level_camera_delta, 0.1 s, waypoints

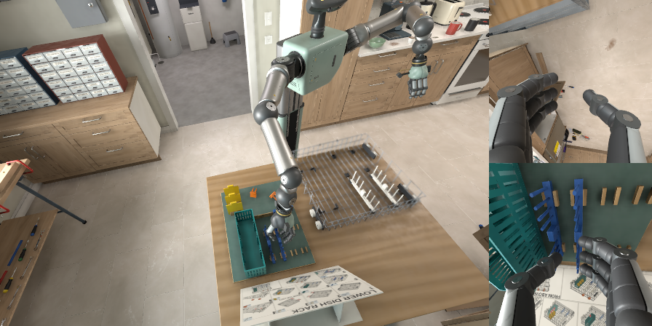R 61 914 376, -12 96 -26, 97 17 19, 24, tips 0 -21 145, 23 20 147, 0 20 146, -23 20 146. L 840 713 1050, 17 96 -23, 12 21 97, 35, tips 0 27 145, 23 -26 146, 0 -26 146, -23 -26 147. Base. Camera 1014, -7 75 66, 100 10 0

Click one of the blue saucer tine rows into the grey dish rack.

R500500500500500500499t500500499i500500500m500500500 L501500500500501500501t500500500i500500500m500500500r500500500 B500500500
